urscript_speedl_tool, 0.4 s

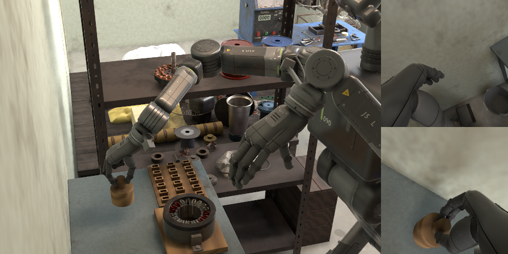R -205 845 1142, 0 100 0, -99 0 -11, 18, tips 15 30 124, 24 64 125, 7 64 125, -10 42 56, -22 42 51. L 135 532 752, 0 100 0, 94 0 34, 96, tips 15 12 123, 21 -106 124, 4 -106 125, -13 -107 122, -28 -104 102. Camera 964, 0 50 86, 100 0 0

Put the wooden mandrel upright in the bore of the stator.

speedl(in_tool([0.087, -0.163, -0.104, 0.00, 0.00, 0.00]), a=5) # right
rq_move(246) # right
set_thumb([0.000, 0.000, 0.000]) # right
set_index([0.000, 0.000, 0.000]) # right
set_middle([0.000, 0.000, 0.000]) # right
set_ring([0.000, 0.000, 0.000]) # right
set_little([0.000, 0.000, 0.000]) # right
speedl(in_tool([0.001, 0.000, 0.000, 0.00, 0.00, 0.00]), a=5) # left
rq_move(0) # left
set_thumb([0.000, 0.000, 0.000]) # left
set_index([0.000, 0.000, 0.000]) # left
set_middle([0.000, 0.000, 0.000]) # left
set_ring([0.000, 0.000, 0.000]) # left
set_little([0.000, 0.000, 0.000]) # left
